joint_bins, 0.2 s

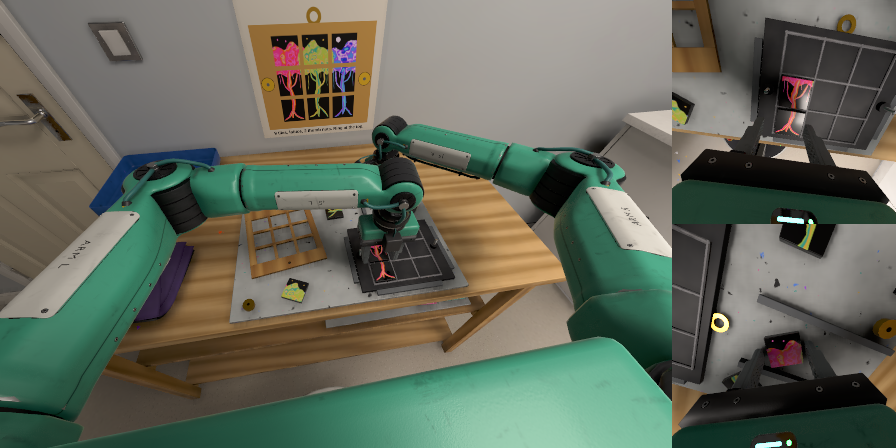R joints 80 38 -87 81 -97 85 -78, 675 -242 27, -1 1 -100, 85 53 -1, 60. L joints 84 -4 -90 95 -97 92 97, 432 -168 78, 0 1 -100, -3 -100 -1, 58. Torso joints 588. Base. Head -10 49. Camera 133 -16 556, 65 -11 -75, -17 -99 0

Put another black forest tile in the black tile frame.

128 128 128 128 128 128 128 139 130 143 129 128 129 127 102 134 128 128 128 128 128 128
